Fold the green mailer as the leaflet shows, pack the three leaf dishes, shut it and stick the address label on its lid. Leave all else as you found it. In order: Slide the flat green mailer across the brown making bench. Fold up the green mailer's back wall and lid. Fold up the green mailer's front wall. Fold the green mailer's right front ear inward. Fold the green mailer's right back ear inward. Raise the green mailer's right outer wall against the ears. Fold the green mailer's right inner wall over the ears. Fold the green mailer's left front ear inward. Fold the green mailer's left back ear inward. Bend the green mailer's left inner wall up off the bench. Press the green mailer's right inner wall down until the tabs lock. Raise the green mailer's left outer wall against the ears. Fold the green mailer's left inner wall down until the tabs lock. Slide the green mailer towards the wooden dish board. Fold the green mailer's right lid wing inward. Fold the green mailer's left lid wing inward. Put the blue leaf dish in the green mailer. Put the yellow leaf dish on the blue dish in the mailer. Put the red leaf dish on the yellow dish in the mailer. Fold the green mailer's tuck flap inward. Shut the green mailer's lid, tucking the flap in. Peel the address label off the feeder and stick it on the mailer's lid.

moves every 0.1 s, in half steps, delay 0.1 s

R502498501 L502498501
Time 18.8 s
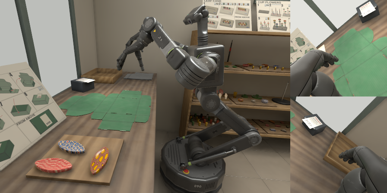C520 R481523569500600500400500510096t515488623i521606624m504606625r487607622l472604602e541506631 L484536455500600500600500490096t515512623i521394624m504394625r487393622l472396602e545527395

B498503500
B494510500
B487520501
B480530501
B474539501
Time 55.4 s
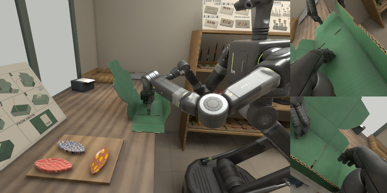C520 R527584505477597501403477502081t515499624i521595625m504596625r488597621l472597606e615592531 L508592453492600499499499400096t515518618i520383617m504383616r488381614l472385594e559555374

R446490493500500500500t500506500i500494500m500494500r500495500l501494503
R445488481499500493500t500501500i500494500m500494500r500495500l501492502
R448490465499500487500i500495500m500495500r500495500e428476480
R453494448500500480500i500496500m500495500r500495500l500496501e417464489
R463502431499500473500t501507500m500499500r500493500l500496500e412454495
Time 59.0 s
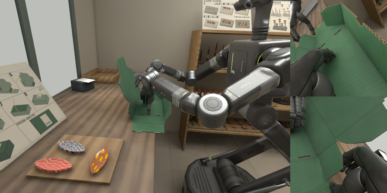C520 R494585512480597487421476443032t515524624i521571626m504571625r488572621l473574609e592570550 L508592453492600499499499400096t515519618i521383617m504383616r488381614l472385594e559556374

R541484459508510488500
R536486444508512488500
R527492426506514487500i501499500
R516498413508518488500
R500506419508526488500i501498500
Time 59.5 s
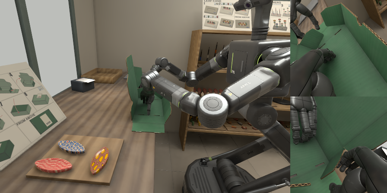C520 R504582503488599492415486450035t515523624i521574626m504572625r488572621l473574609e592572548 L508592453492600499499499400096t515519618i521383617m504383616r488381614l472385594e560556374

R488512431506534492500i500499500
R481514445504538495500
R482512463501532498500
R496500505499506502500
R511490544498480505500 Lt500498501i500503501m500498501
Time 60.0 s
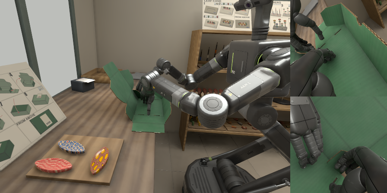C520 R502584488493600498404492473033t515523624i521571625m504571625r488572621l473574609e586574535 L508592453492600499499499400096t515519618i520383617m504383616r488381614l472385594e559556374

R518484572499466508500
R515486577498472510500
R505492581495496511500 Lt500495502i500504502m500499501
R496498577494518513500 Lt500493502i500505502
R492502551496522509500
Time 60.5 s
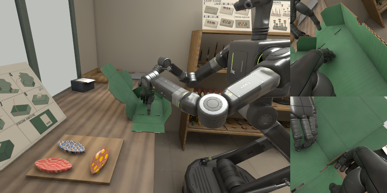C520 R505581502487599495410485459033t515523624i521571626m504571625r488572621l473574609e593573548 L508592453492600499499499400096t515519618i520383617m504383616r488381614l472385594e560556374

Lt500493503i500505503
Lt500491503i500506503m500500501
Lt501489504i500507504m500500502
Lt500491503i500507503
R508500506499502502500t500496500i500503500m500503500r500503500l500503500 Lt500492503i500506503
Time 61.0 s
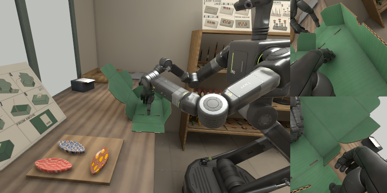C520 R504581508482598494407481468033t515523624i521571626m504571625r488572621l473574609e597574550 L508592453492600499499499400096t515518618i520382617m504382616r488381614l472385594e559556374

R541500525496508509500t500495500i500505500m500504500r500504500l500505500 Lt500493502
R576502545495514515500t500497500i500503500m500502500r500503500l500503500 Lt500495502i500505502m500499501
R599504558495520522500t500494500i500506500m500506500r500506500l500506500e634530543 Lt500496502i500504502
R601506557495520522500t500497500i500502500m500503500r500503500l500502500e648526536
R602520551493514525500t500493500i500506500m500507500r500506500l500505500e667520525
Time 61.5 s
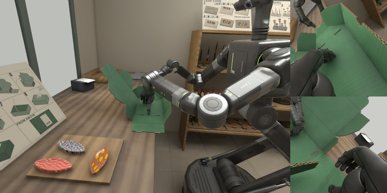C520 R516581515472596494407472476043t515518624i521576626m504576625r488576621l473579609e613578556 L508592453492600499499499400096t515519618i520383617m504383616r488381614l472385594e559556374

R602536542494508528500l500504500 Lt500497501
R601554528492500532500 Lt500498501i501503501
R594568521492496536500m500501500 Lm501498501
R575580514492496538500r500501500 Lt500499500
R550590510493498539500 Lt500497501
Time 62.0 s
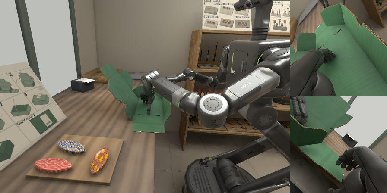C520 R539589523450586490416449484056t515511624i521582626m504582625r488582621l473585609e655579558 L508592453492600499499499400096t515519619i520383617m503383616r488381614l472385594e559556374

R514592504492500538500 Lt501496501i501504502
R483588499493502534500 Lt501495502m500499501
R450558499494502528500 Lt501494502
R435522499496502518500 Li500505502
R448468503499500506500 Lt501493503i500505503
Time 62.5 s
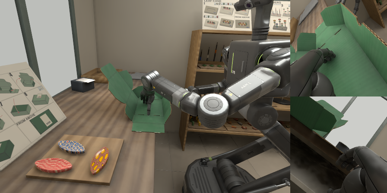C520 R541608524427567486434426487056t515511624i521582626m504582625r488583621l473585609e666581550 L508592453491600499499499400096t515519618i520383617m504383616r488381614l472385594e559556374

R476426500501498494500 Li500506503m500500502
R494402495504496486500 Lt500491503
R494400489504494482500m499501500 Lt500493503
R491406476504494477500 Lt500494502i501505502
R491412463505492474500 Lt500495502m501499501
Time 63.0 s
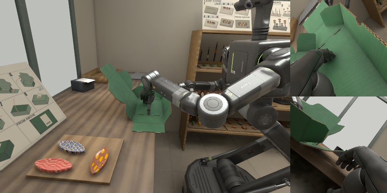C520 R535593523429569485433427485056t515511624i521582626m504581625r488583621l473585609e660581553 L508592453491600499499499400096t515518619i520382617m503383616r488381614l472385594e559556374

R489420447507490475500m500502500 Lt500496501
R488428440507490475500m500501500 Li501504502
R484442433503488473500 Lt500495502
R483454431502486472500i500502500 Lt500494502i501505502
R483470431496484474500 Li501505503
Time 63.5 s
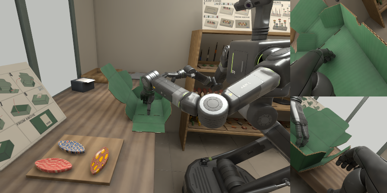C520 R534575511446582483421443477056t515511624i521581626m504583625r488583621l473585609e642581558 L508592453491600499499499400096t515519618i520382616m503383616r488381614l472385594e559556374

R486484448493488477500
R492510499482494477500 Lt500493503i501506503m501500502
R498528548477502478500i500502499
R499528555482504485500 Lt500495502i501505502
Lt500496501m501499501
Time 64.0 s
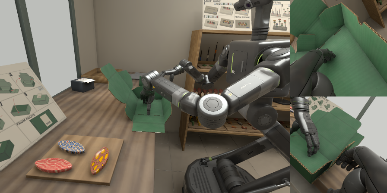C520 R532574505464589472413457475057t515511624i521583625m504583625r488583621l473585609e629579561 L508592453491600499499499400096t515518619i520382617m503383616r488381614l472385594e559556374

Li501504502
Lt500496501
Ri500500501 Lt500496502
Ri500499501
hold
R496502498i501499500
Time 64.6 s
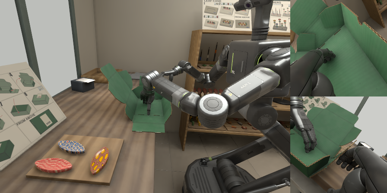C520 R533575509465589469412458478057t515511624i521583626m504583625r488583621l473585609e632577562 L508592453491600499499499400096t515518619i520382617m503383616r488381614l472385594e559556374

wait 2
R497504501497500497500 L504528495491498496500r500502502l500503502
R498520514487502490500 L503496493491492491500t501485505i501509504m501502502r500504503l500504503
R498538530477504483500e525498503 L504460491490482489500t502470506i500517506m501506503
R501550538471504478500i500499500e529496504 L508426493491476487500t503461505i500522507m501510504
R502546534471504478500 L513408495493472490500t502469501i500517504m500508502r500502501l500501501
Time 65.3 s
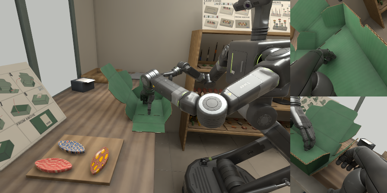C520 R532579511470588463409462482057t515511624i522582625m504583625r488583621l473585609e634577563 L508590453496600496504496400096t515505623i520390620m504384617r488385617l472388597e559555374

R504530520481502485500i499500500 L520430496497466492500t501476499i500517505m500512505r500504502l500503503
L522458495499460497500t499539494i501492501m500493500r500502501
L524480496501458498500t498540498m500496503r500504503l500505503
R501500498 L528486497502458501500t499525499i501493499m500506504r500511503l500509506
L529488498502456501500t500503500i500499500m500509504r500509503l500505503
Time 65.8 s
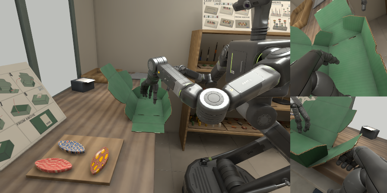C520 R533585515478585451406469488056t515511624i521582625m504583625r488583621l473585609e637577563 L512576452502600493532493406096t515506624i521398625m504388621r488388619l472392600e558550370

L532488497500456500500t500501500i500502500m500500501r500501501l500500501
L532488497500456500500t500498500m500501500r500502500l501500500
L531490499500456500500t500495501i500504500m500505500r500505500l500501501
L531488499500456500500t500494501m500506500r500505500l500504502
L531488499502456501500t500496500i500504500m500506500r500505500l500504502
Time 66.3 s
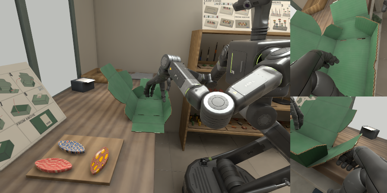C520 R533585515478585452406469488056t515511624i521582625m504583625r488583621l473585609e637577563 L519574451504600495563494423094t515508624i521400625m504397625r488398622l472398604e560552367

L532488497502458501500t500498500i500503500m500505500r500504500l500502501e499500506
L531492499500456500500i500504500m500506500r500505500l500503501
L529496500500456500500l500502501
L525506503499456502500
L519524506500458504500t500500499l500502501
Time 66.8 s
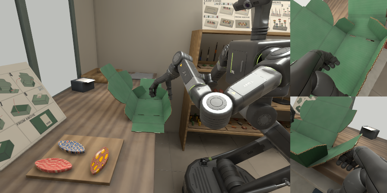C520 R533585515478585452406469488056t515511624i521582625m504583625r488583621l473585609e637577563 L526572451505600497587495450081t515502625i521406625m504406625r488405622l472403606e560553369

L508546510499460506500t500497499l500501500
L495572511499470506500t500497500i500502500m500501500l500501501
L483588508498482504500t500489501i500506500m500504500
L484574501t500499500i500499500m500500501l500502501
L492552499499498497500m500499500l500501500
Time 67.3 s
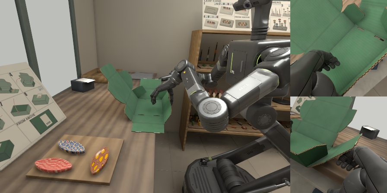C520 R533585515478585452406469488056t515511624i521582625m504583625r488583621l473585609e637577563 L527584454501600498597498476075t516499625i521409625m504408625r488406622l472404607e562560374

L497534497t499504499
L499528497t499502500i500499500e503504497
L502528496l501501501
Ri501500500 Lm500498501
Lm501497501l500501501
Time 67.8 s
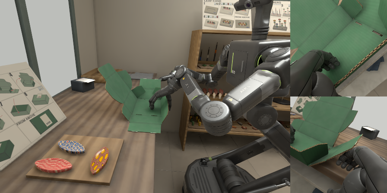C520 R534585515478585452406469488056t515511624i521582625m504583625r488583621l473585609e637577563 L526590454499600499597500477078t515501624i521407625m504408624r488406622l472405607e564562373

Ll500499500
L500524496496500489500i501498500
Lt500499500m501496502
Ri499500500
R482498496494502495500 L496516494496502489500m501495502
R460498491480502486500 L490502489496504489500
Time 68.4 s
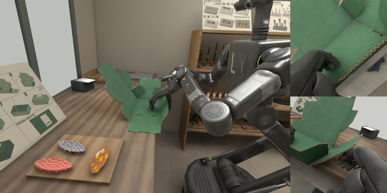C520 R533585515478585452406469488056t515511624i521582626m504583625r488583621l473585609e637577563 L526590454499600499597501477077t515500624i521408625m504409625r488406622l473405607e564563373

R439496485470504480500 L484502486497506488500t501499500
R430494484465504475500 L481516489497504488500m499494502
R429494483465504475500 L483522494497502483500i500501500m499494501
R430496486465504475500 L485520495494500475500m498492501
R423500487468504479500 L482516496491500467500m498489501
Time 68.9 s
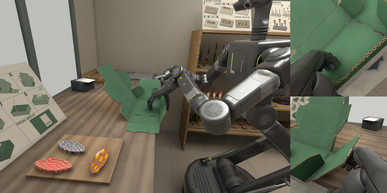C520 R521584512489574434402482496056t515511624i520582625m504583625r488583621l473585609e622579559 L523590453503600498597496474076t516500624i521406625m505412625r488406622l473405607e563561373

R410502490470504480500i501500500 L480516495489498462500m498487501
R398502493471504482500 L483518494491498467500t499500500i499498500m498487501
R393502493471504482500i501501500 L492520494493500477500
R395504494471504482500 L497524492i499493500m499486500
R395504494471504482500 Li499492500m499485500
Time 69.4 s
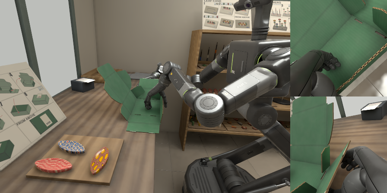C520 R501583509498556417400498501056t515511624i521582625m504583625r488583621l473585609e602577550 L520588454520598494594479475073t515500624i522412626m504411625r488406622l473405607e559557379

R416504497477504487500 Lt500499500i499491499m499485500
R451502497488502492500t501501500 Li499489499m499486500
Li499488499m499485500
Li499487498
Li498486498
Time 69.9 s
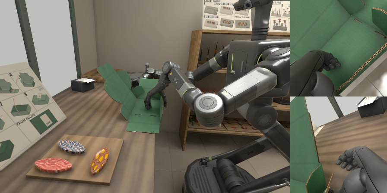C520 R486583508501542409400507502057t514511624i521583625m504583625r488583621l473585609e586570542 L520588454520598494594479474075t515500624i521412626m504408625r488406622l473405607e559557379

Rt502501500 Li498486498m500486500
Re499508487 Li498485497m500486500
Re496512474 Li498484497
Re494514464 Lm500486500
Re494510469 Lt499499500i499485497
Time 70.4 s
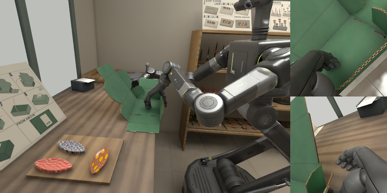C520 R486583508501542409400507502056t515511624i521583625m504583625r488583621l473585609e586572540 L520587454520598493594479474077t515500624i521409626m504407625r488406622l473405607e559557379

Li499485497
Li499485497m500485500
hold
Li500485497
Lt500500501
hold
R493500486499494497500
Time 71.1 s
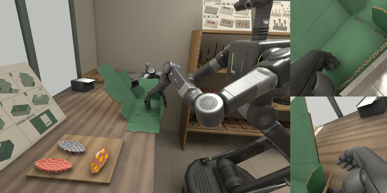C520 R486583508501542409400507502056t515512624i521583625m504583625r488583621l473585609e585573536 L520587454520598493594479474078t514500625i520406625m504407625r488406622l473405607e559557379

R488498464501482494500
R485498445501468494500 Lt501496500i500499500m500497500r500505500l500502501
R484498444502462495500 Lt501487501i500507501m500503500r500506500l500505502
R496498452501464498500 Lt501479500i500513501m500506500
R510494463499472502500t501501501 Lt501485500i500509501
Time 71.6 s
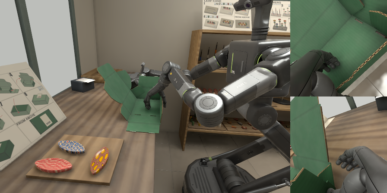C520 R485583500521542412402510482057t515511624i521583625m504583625r488583621l473585609e576565533 L519588454520598494594479475069t515493625i521409625m504409625r488411622l472408608e559557379

R528494473500482504500 Lt500493499i500508500m500505500r499503500l500503501
R541492481499490506500 Lt500498499i500508500m500505500r499508500l500507500
R548492487499498508500 Lt500502500i500506500
R553492489497500507500i499498500 Lt499504500i500505500m500501500
R543494489498508505500t501503499m500499500r500495500l500496500 L512524492494500489500t499504500i500504500
